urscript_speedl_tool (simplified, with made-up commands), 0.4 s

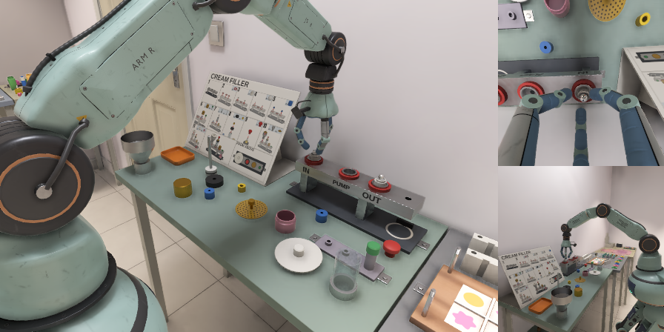R 180 361 783, 1 100 1, -21 0 98, 31, tips 0 -24 147, 20 12 147, -20 12 147. Base. Camera 519, 0 48 88, 100 0 0

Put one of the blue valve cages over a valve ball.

speedl(in_tool([0.067, -0.154, 0.055, 0.01, 0.00, 1.10]), a=5)
rq_move(178)
set_thumb([0.000, 0.000, 0.000])
set_index([0.000, 0.000, 0.000])
set_middle([0.000, 0.000, 0.000])
set_base([0.000, 0.000, 0.000])
